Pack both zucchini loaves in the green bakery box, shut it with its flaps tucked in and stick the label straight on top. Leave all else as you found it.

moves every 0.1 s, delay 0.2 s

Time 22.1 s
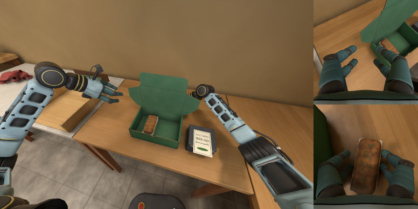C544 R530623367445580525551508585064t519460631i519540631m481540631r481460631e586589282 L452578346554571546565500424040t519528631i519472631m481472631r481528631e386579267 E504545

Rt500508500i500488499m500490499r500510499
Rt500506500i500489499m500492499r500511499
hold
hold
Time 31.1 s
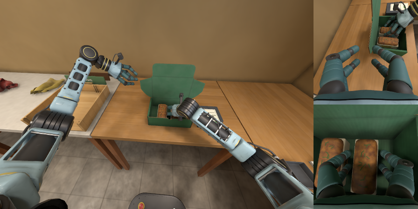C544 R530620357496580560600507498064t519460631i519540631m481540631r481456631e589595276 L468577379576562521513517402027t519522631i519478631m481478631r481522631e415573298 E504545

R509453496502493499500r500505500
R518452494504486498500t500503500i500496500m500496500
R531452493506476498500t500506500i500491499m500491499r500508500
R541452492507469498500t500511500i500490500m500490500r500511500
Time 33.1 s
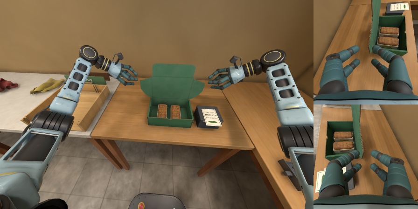C544 R574577371428562531527484595027t519478631i519521631m481520631r481480631e602568282 L468577379576562521513517402027t519522631i519478631m481478631r481522631e415573298 E504545

Rm500501500
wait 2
R499499498
R498500498t500502500i500499500m500499500r500501500 L501500498r500499500
R492504498t500505498i500493498m500494498r500507498 L505505498t500496499i500505499m500505499r500494498
R486510499t500505500i500495500m500496500r500504500 L512510497t500495500i500503501m500504501r500495500
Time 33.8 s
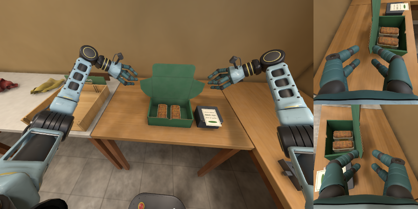C544 R574577371428562531527484595028t519478631i519522631m481522631r481479631e602568282 L468577379576562521513517402027t519522631i519478631m481478631r481522631e415573298 E504545

R479515500t500503499i500496499m500496499r500504499 L518516496i500504500
R476519500t500506499i500492498m500492498r500509498 L523519496t500496501i500503501m500503501r500497501
R475519500t500504501i500497501m500497501r500503501 L523520497t500497500i500504500m500505500r500496500
R477518500t500503501i500497501m500498501r500503501 L522518497t500495500i500504500m500506500r500495500
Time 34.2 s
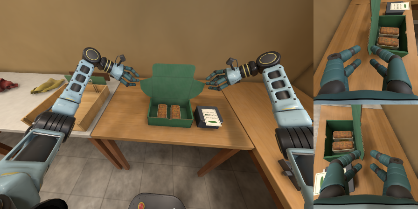C544 R569581371428562531527484595016t519484630i519516630m481516630r481485630e601571281 L473581378576562521513517402018t519517631i519482631m481482631r481517631e416576297 E504545

R483513500t500503500i500498501m500499501r500502501 L517513497t500495500i500505500m500506500r500495500
R488509500t500505500i500496501m500497501r500504501 L511509497t500495500i500505500m500505500r500495500
Rt500505500i500496500m500496500r500505500 Lt500495500i500504500m500506500r500495500
Rt500504500i500495500m500496500r500505500 Lt500495500i500505500m500506500r500495500
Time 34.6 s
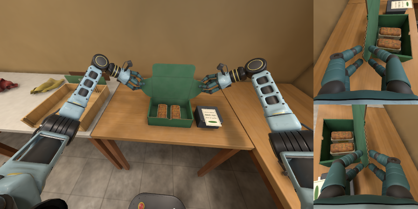C544 R563586371428562531527484595009t519488631i519512631m481514631r481488631e599575281 L478586378576562521513517402009t519512631i519486631m481488631r481512631e418579297 E504545

Rt500505500i500495500m500495500r500506500 Lt500495500i500505500m500506500r500495500
Ri500499500m500496500 Lt500499500m500501499r500495500
Rt500501500i500498499m500499500r500502499 Lt500497498i500503498m500506497r500496498
Rt500505497i500489495m500492496r500509495 Lt500492496i500511495m500513494r500490495
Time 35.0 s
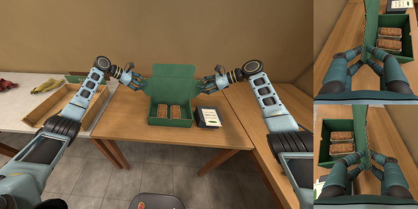C544 R562586372428562531527484595001t519493631i519509632m481510631r481493632e599575281 L479587378576562521513517402001t519507632i519490631m481491632r481508632e418580297 E504545

Rt500509494i500482491m500484492r500516491 Lt500488494i500517491m500520490r500483491
Rt500512493i500479489m500481490r500519489 L500499499t500487494i500519490m500521489r500481490
R500499495500505500500t500511494 L500499496499495501500t500488494r500482490
R499499490499513500500r500518490 L500499491498487500500
R497499485498521501500t500510495 L500499485497479500500
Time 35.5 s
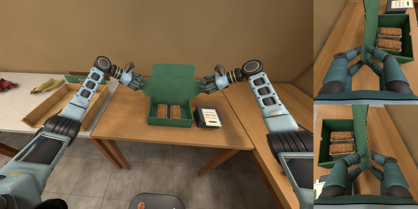C544 R562587371428562531528484595000t519494630i519508631m481509631r481494631e600576281 L480587377576562521514516402000t519506631i519492631m481493631r481506631e418580297 E504545

R495500481497526502500 L501500481497474499500
R493500479497528503500 L503500479497472498500
R491500479497529503500 L505500479496471497500
R489501480498529504500 L507501479497471496500i500516491
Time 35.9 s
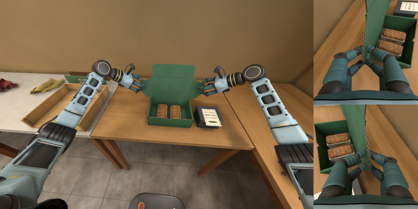C544 R561587367438563547551487585000t519494630i519507631m481509631r481495630e606581271 L480587373568563537538514408000t519506631i519492630m481492631r481506631e412585291 E504545

R487502480499529505500 L508502479498471495500
R486503480501528506500 L510503479500471494500
R484504481503528507500 L512504479501471492500
R483505482504528508500 L513504480503471491500
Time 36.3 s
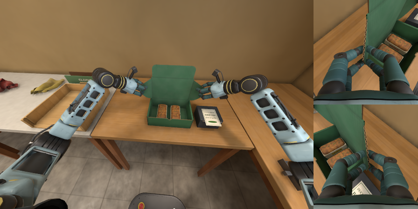C544 R558587362453561564576491564000t519493630i519507631m481509631r481495630e611584262 L482587368556561556565510425000t519506631i519493630m481492631r481506631e408590285 E504545

R482506483506528509500e497517486 L514505481504472490500
R481507484507527509500 L515506482506473490500e517524488
R480508485510526510500 L515508483508473489500e522526486
R481510486512524510500 L515509484510475488500e524528482
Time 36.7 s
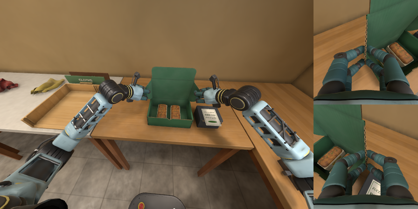C544 R554588357471554579593495537000t519494630i519507631m481508630r481495631e611589257 L486589362541554574586505449000t519507631i519493630m481493631r481506631e411598281 E504545

R481512486515523510500 L515511484513476487500e527531477
R483514487518520510500 L513514485516479487500i500515493e524531471
R485517486521517509500 L511516484519482487500e520530465
R488520486524513507500 L508519485523487489500e511526460
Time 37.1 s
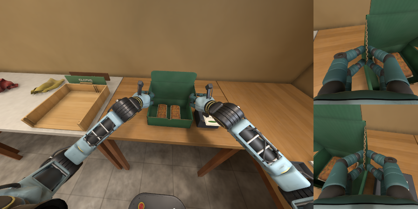C544 R549591353488538592599502512000t519493630i519507631m481507630r481494631e604600252 L490592357525539589597498474000t519507631i519493630m481493631r481506631e418607274 E504545

R490523486527509504500e463537447 L506523485526492491500e505523454
R493525487528505502500t500506498i500491496m500492497r500509496e455535440 L503524486527496494500e505520450
R495525488526502500500t500501500i500501500m500500501r500499500e445532438 L502524487526499496500e509518449
R497522490520500498500t500498500i500503500m500502500r500498500e448524449 L501520489521500498500e510514458
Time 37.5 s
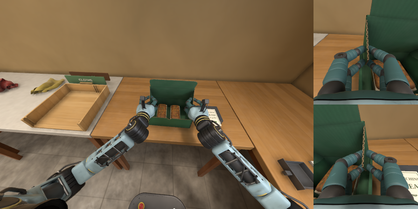C544 R546598349498507600600509501000t519492631i519507631m481508630r481494631e593612238 L492598353516508598599493485000t519507631i519493630m481493631r481507631e421614260 E504545

R498516493t500497499i500504500m500504500r500496500 L501514493e508508474
R499510496505500498500t500493500i500507500m500507500r500491500
Rt500494500i500507500m500507500r500492500 L501503499
Ri500507500m500507500
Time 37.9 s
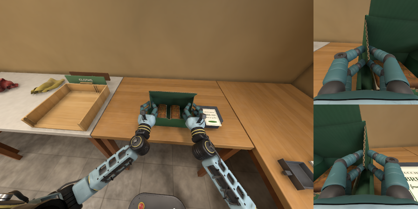C544 R545602347498494600600506503007t519489631i519512631m481513631r481489631e581618225 L492602351516494599598494484000t519507631i519493630m481493631r481507631e424618250 E504545

Rt500498500i500502500
R500500498
R499500487m500497500e489502484
R498501475e479501468
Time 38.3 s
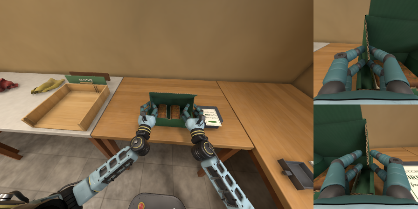C544 R545602347498493600600506502016t519484631i519517631m481520631r481484631e580618224 L492602351516493599598494484000t519507631i519493630m481493631r481507631e424618250 E504545

R500500468e472499457 Lm500518491r500481490
R503498468501501499500m500497500e473496457
R511492478502502497500m500499500e481496469
R520487489503503495500t500499500i500501500m500501500r500499500e492497483
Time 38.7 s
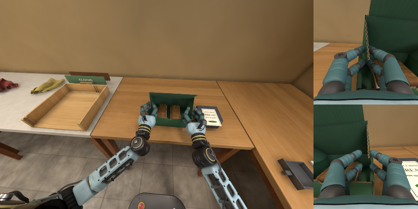C544 R546602338498493600600506502016t519484631i519516631m481516631r481484631e574618213 L492602351516493599598494484000t519507631i519493630m481493631r481507631e424618250 E504545

R527482500504503493500m500501500
R532478506504503491500t500497500i500502500m500503500r500497500
R534475510504503490500i500502500m500502500r500498500
R536471513503503488500t500496500i500504500m500504500r500496500
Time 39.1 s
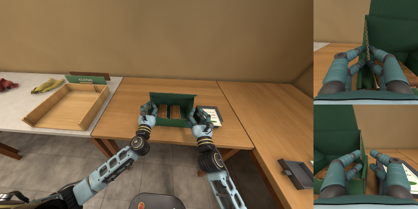C544 R553598337500490600600499500018t519483631i519517631m481517631r481483631e575617210 L492602351516494599598494484000t519507631i519493630m481493631r481507631e424618250 E504545

R536465517502503485500i500503500
R535459522500503481500t500496500i500505500m500504500r500495500e567475540
R529452528497502476500m500503500e577461553 Lt500487493i500514493r500480489
R519448533493500471500t500495500i500505500m500505500r500495500e579445563
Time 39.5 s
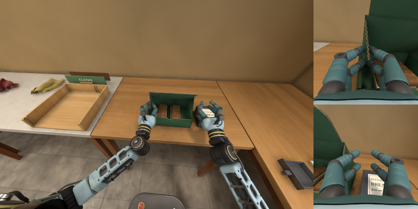C544 R564587342501487599599484497026t519479631i519521631m481521631r481479631e591613219 L492602351516494599598494484000t519507631i519493630m481493631r481507631e424618250 E504545

R505447535489498467500
R492448535484496464500t500495500i500505500m500505500r500495500
R478453531480495463500
R467457527478494462500t500496500i500504500m500505500r500496500
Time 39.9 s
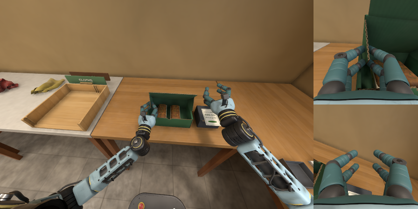C544 R566569355497500600585448502038t519473631i519527631m481527631r481473631e613595241 L492602351516494599598494484000t519507631i519493630m481493631r481507631e424618250 E504545

R455464520476492463500i500503500r500497500
R445469514475491464500
R436476506474489465500m500501500
R432482497474489467500
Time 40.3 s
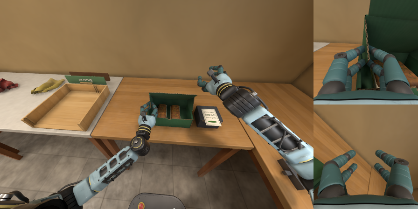C544 R556560362496523597562424521044t519470631i519530631m481530631r481470631e611581266 L492602351516494599599494484000t519507631i519493630m481493631r481507631e424618250 E504545

R432489488475489470500
R436495482477491473500e447462550
R444500479480492478500
R452504478484494482500
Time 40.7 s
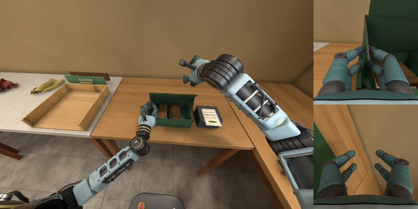C544 R532556359499553585526418551044t519470631i519530631m481530631r481470631e595570287 L492602351516494599599494484000t519507631i519493630m481493631r481507631e424618250 E504545

R460506478487495486500
R466508478489496488500
R473510477491497491500e479488509
R479512477493497494500e490487505
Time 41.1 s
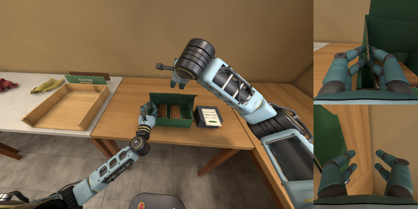C544 R521558352504564577511423563044t519470631i519530631m481530631r481470631e582563294 L492602351516494599599494484000t519507631i519493630m481493631r481507631e424618250 E504545

R487514476496498497500e501487501
R493517476e506490499
R497520478e512492497
R499523480e513493496
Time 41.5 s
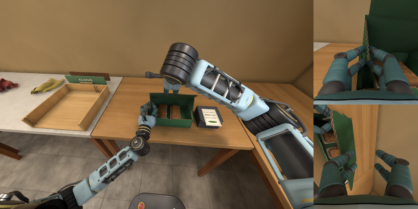C544 R515564344506568574505426567044t519470631i519530631m481530631r481470631e580559296 L492603351516494599598494484000t519507631i519493630m481493631r481507631e424618250 E504545

R499526484e513494496 Lm500517492r500479488
R500528487r500498500e512494496
R500530492t500498500
R500530497t500497500r500497500
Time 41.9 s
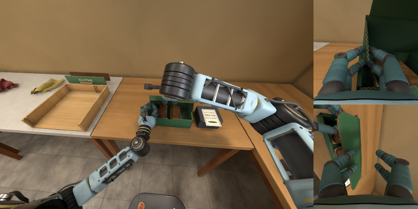C544 R514571340506568573505426568043t519471631i519530631m481530631r481471631e584557294 L492603351516493598598494484000t518507631i519493630m481493631r481507631e424618249 E504545

R501530503t500496501
R501528506t500495501r500495501
R501520506
Rt500494501r500494501
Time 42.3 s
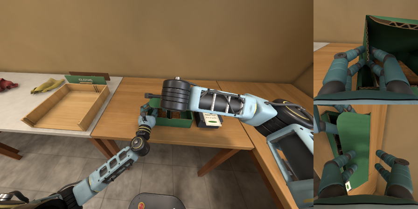C544 R514579340506568573505427568042t519472631i519530631m481530631r481472630e586559293 L492603351516493598598494484000t518507631i519493630m481493631r481506631e424618249 E504545

hold
hold
hold
hold
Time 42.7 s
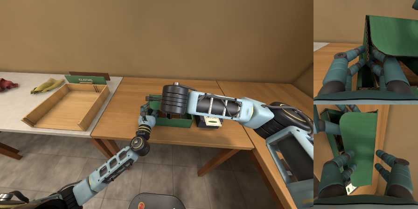C544 R515582341505568573505427568046t519468631i519530631m481530631r481469631e586560293 L492603351516494599598494484000t518507631i519493630m481493631r481506631e424618249 E504545

R499491498
R498482496t500498500
R496477497t500499500
R494478500i500499500m500498500r500501500 Lt500490495i500510495m500514493r500484491
R492484503t500506499i500492499m500491499r500509499 Lt500497498i500503498m500505498r500495497e502501497
